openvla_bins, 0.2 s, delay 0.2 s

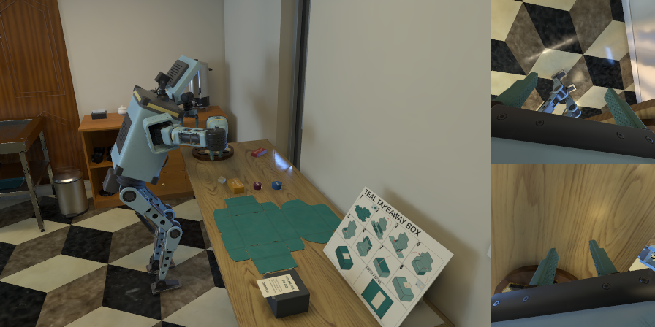R -171 -41 2110, 0 91 41, -70 29 -65, 52. L -402 -268 2599, 0 92 40, 94 14 -31, 110. Base. Camera 880, 0 -92 -40

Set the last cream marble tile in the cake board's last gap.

137 143 94 128 130 131 120 128 128 128 128 128 128 255 128 128 128
